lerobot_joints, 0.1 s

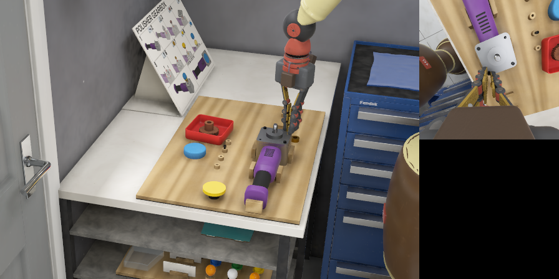R joints 16 2 34 108 0 35 -83, 467 -124 95, 0 0 -100, 92 -39 0, 7. Torso joints 258. Base. Camera 385 1549 943, 15 -87 -48, -98 -19 2
{"j1.pos": 16.0, "j2.pos": 2.5, "j3.pos": 34.4, "j4.pos": 107.8, "j5.pos": 0.0, "j6.pos": 35.1, "j7.pos": -83.2, "grip.pos": 5, "t1.pos": 258.2, "forward.pos": 0.0, "left.pos": 0.0, "turn_left.pos": 0.0}

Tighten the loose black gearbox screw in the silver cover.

{"j1.pos": 15.7, "j2.pos": 2.2, "j3.pos": 34.4, "j4.pos": 108.1, "j5.pos": -0.1, "j6.pos": 35.1, "j7.pos": -52.8, "grip.pos": 0, "t1.pos": 258.2, "forward.pos": 0.1, "left.pos": 0.0, "turn_left.pos": 0.0}
